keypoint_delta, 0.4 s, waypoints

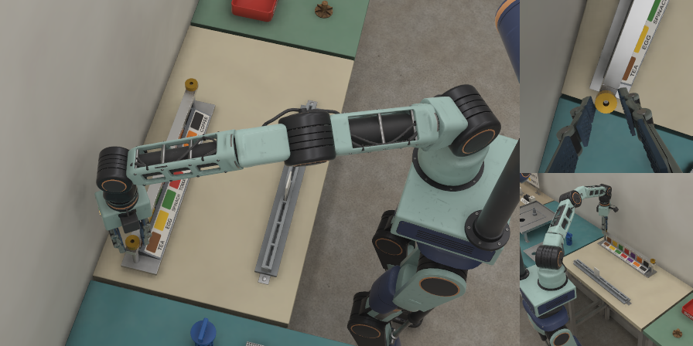R -220 1623 820, 1 100 1, 93 -1 36, 38. Base. Camera 2585, 2 85 52, 100 -3 0

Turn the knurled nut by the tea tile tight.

R500501499511499483488499520 B500500500
